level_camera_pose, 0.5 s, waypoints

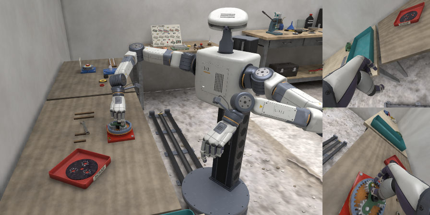R -208 622 1110, 0 100 -1, 10 0 -99, 9, tips 15 29 124, 15 64 125, 6 44 74, -10 40 66, -21 39 60. L 179 543 714, 0 100 0, 84 0 54, 32, tips 15 -14 124, 15 -79 126, 6 -43 74, -9 -40 66, -21 -39 60. Base. Camera 705, 0 44 90, 100 1 0
R448655528500600499510500401009t500500500i500500500m500500500r500500500l500500500 L545636429500600500584500554032t500500500i500500500m500500500r500500500l500500500 B500500500

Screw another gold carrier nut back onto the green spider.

R440654520500600501559501419010m500500499l501500499 Lt500501500
